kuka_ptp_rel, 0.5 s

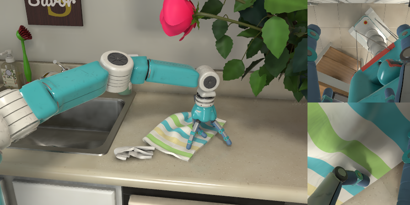R joints 58 86 148 48 72 78 -134, 10 -850 4, 0 0 -100, -96 -29 0, 73, tips 0 11 109, 90 0 114, 0 98 107, -89 0 114. L joints 145 31 -90 85 -34 88 -10, 288 -41 327, 0 0 -100, 0 -100 0, 126, tips 0 73 123, 73 0 123, 0 -73 123, -73 0 123. Torso joints 438. Camera -657 -147 578, 73 -54 -42, -60 -80 0

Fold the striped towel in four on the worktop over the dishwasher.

R: PTP_REL {A1 -2.69, A2 -3.11, A3 -1.20, A4 -9.07, A5 2.95, A6 2.67, A7 0.71}
L: PTP_REL {A1 -0.05, A2 -0.10, A3 -0.02, A4 -0.15, A5 -0.02, A6 0.05, A7 -0.06}
